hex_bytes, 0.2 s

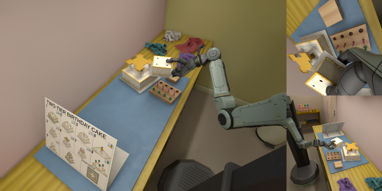R 152 531 715, -98 -6 16, -6 100 1, 56, tips 19 25 148, 30 100 150, 8 100 150, -13 52 67. Base. Camera 790, 0 75 66, 100 1 0

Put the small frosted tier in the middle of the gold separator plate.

8067D680F7EF8557FCA52800800800800800800800800800800800800800800800
